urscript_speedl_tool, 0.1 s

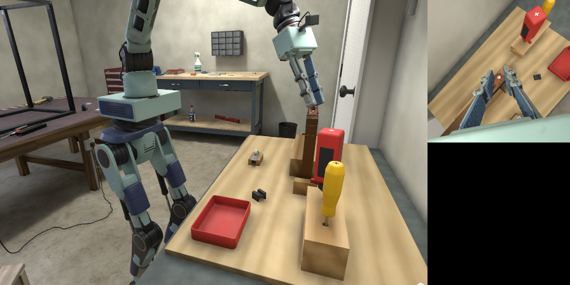R 255 127 658, 27 87 -41, -82 -1 -57, 24. Camera 398, -1 35 94, 100 3 0

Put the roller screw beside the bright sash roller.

speedl(in_tool([0.000, 0.000, 0.000, 0.00, 0.00, 0.00]), a=5)
rq_move(211)
